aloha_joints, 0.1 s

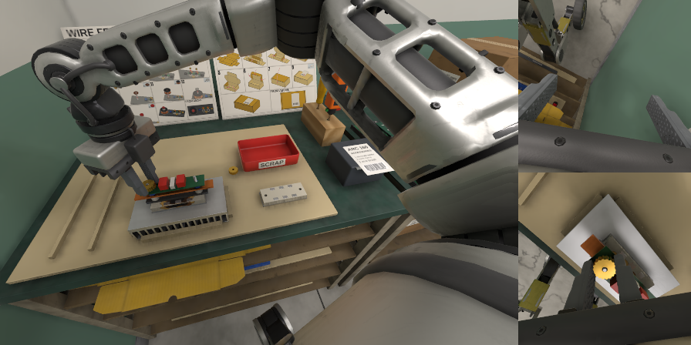R joints 112 6 -111 82 -65 76 25, 448 22 120, 0 0 -100, 69 -72 0, 24. L joints 132 -2 47 142 33 79 29, 20 375 246, 0 0 -100, 0 100 0, 110. Torso joints 282. Base. Head -30 45. Camera 110 -41 407, 61 -36 -70, -51 -86 0
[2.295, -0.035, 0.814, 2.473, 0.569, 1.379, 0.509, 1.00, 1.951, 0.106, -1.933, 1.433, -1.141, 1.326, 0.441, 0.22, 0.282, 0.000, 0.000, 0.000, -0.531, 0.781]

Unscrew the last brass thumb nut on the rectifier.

[2.295, -0.035, 0.815, 2.474, 0.569, 1.379, 0.509, 1.00, 1.950, 0.105, -1.936, 1.433, -1.141, 1.324, 0.458, 0.00, 0.282, 0.000, 0.000, 0.000, -0.531, 0.781]
